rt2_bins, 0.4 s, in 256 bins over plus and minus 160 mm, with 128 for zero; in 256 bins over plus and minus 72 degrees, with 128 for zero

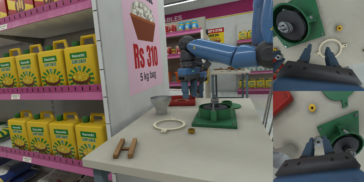R 395 -101 943, 1 -1 -100, -98 20 -1, 31. L 402 81 976, -1 0 -100, 49 87 -1, 46. Base. Camera 246 954 1140, 43 -89 -14, -90 -42 -9

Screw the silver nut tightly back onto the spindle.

0 105 153 149 128 128 157 200 181 172 102 128 128 129 129 128 128 128
